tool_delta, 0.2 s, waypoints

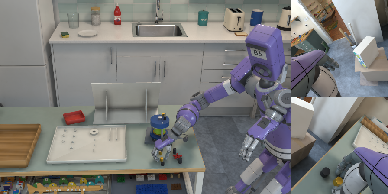R 106 1155 1486, 0 100 0, -99 0 -17, 26, tips 15 27 124, 24 70 125, 6 68 125, -10 40 66. L 414 772 1051, 0 100 0, 83 0 56, 96, tips 15 12 123, 21 -106 124, 4 -106 125, -13 -107 122. Base. Camera 1169, 1 47 88, 100 -2 0

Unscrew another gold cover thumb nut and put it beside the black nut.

R500499500500500500483t501513497i499493499m500493498r500500498 L500500500 B500500500
